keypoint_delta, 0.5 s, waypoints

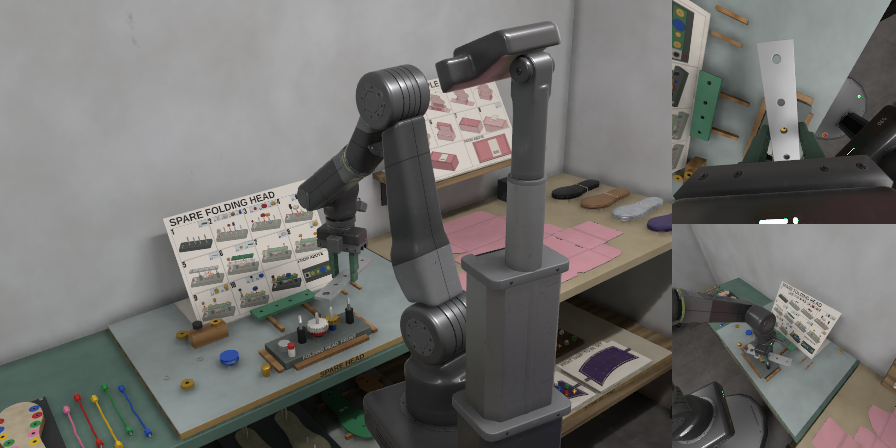R -30 735 1414, 0 100 0, 87 0 -49, 40. Base. Camera 1699, -3 39 92, 100 7 0

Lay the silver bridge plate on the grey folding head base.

R442504449539500487461500514 B500500500
